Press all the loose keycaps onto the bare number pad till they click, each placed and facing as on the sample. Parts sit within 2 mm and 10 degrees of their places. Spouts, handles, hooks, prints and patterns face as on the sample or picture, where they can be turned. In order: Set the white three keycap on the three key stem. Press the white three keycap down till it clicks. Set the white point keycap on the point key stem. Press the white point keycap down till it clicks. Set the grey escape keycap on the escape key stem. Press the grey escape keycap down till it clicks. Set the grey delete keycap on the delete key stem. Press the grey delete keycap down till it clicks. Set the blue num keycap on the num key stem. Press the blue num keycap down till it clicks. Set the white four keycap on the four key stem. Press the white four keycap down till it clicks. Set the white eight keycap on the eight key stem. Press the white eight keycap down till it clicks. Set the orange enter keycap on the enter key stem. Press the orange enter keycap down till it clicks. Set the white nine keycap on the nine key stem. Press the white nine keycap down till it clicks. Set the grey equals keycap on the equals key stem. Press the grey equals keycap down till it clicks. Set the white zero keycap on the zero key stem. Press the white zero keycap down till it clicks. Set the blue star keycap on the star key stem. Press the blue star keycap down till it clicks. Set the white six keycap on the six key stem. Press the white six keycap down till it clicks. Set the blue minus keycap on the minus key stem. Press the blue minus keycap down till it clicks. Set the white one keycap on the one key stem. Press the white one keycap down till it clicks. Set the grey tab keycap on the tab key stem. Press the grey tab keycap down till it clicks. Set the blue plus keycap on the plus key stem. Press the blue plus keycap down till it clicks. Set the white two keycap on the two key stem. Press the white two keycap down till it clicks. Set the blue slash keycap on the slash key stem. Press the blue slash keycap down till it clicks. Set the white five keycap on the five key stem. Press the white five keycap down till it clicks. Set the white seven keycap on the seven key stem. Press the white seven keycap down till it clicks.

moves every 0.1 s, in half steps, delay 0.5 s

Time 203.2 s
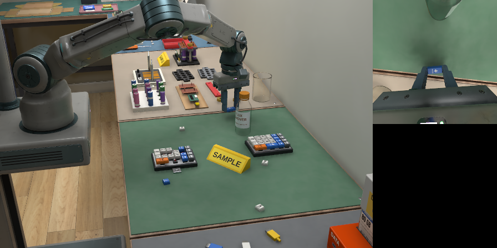C526 R535656598500600500409500459034e484563534

R451500424500416500500
R455500422498416501500
R458500419500416503500
R459500418500414503500
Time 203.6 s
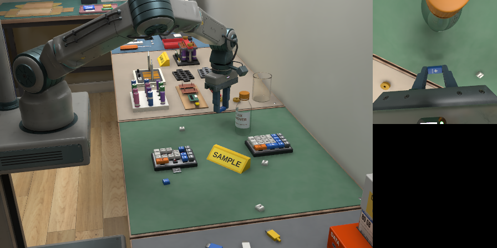C526 R526653587500600500437500423034e478559521

R461500417500414500500e445518422
R463500416500416500500
R463500416500416500500
R464500417500416500500
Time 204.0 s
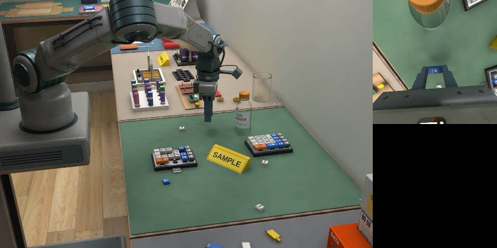C526 R515653571501600500493500400034e469558504

R464502417500414500500
R463502416500414500500e426522440
R462500418500418500500e425524446
R463500426498422501500e428524453
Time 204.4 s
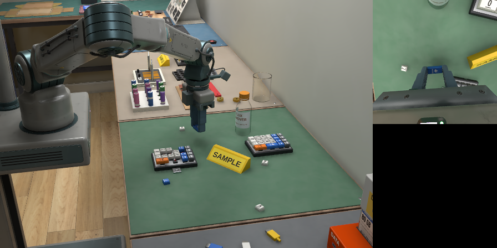C526 R508653555501600500547500412034e457561487

R469506438498434501500
R476510453500450500500
R485510473500470500500e474502489
R492508486500484500500e490490500
